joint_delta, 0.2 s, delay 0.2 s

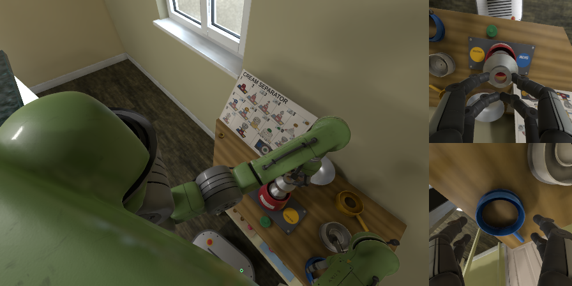R joints 15 -32 38 97 111 144 153, 297 -310 825, -19 -16 -97, 65 -76 0, 115, tips 18 -66 146, 18 65 147, -18 65 147, -18 -65 147. L joints -30 -8 84 37 60 -148 -6, 465 -27 1001, 0 0 -100, 11 99 0, 31, tips 18 23 146, 18 -24 146, -18 -7 141, -18 5 141. Torso joints 754. Base. Camera 89 42 1589, 44 34 -83, 61 -79 0

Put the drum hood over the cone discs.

Rt500501500i500500500m500500500r500500500 L500493459531471536471485t500481493i500527490m500506496r500494497 B500500500
